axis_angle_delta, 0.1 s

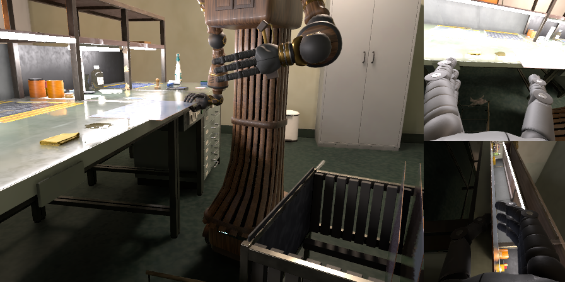R 15 -358 802, 99 -10 0, 0 0 100, 6, tips 0 -12 145, 23 10 147, 0 11 146, -23 11 146. L 614 276 1016, 26 -94 -22, -96 -28 6, 126, tips 0 76 145, 23 -74 147, 0 -74 147, -23 -74 147. Camera 1411 790 1045, -79 -56 -24, -58 81 1

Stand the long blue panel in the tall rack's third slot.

right position: 0.0 0.0 0.0; gripper: 0.0; thumb: 0.0 0.5 0.0; index: 0.0 -0.5 0.0; middle: 0.0 -0.5 0.0; ring: 0.0 -0.3 0.0
left position: 0.0 0.0 0.0
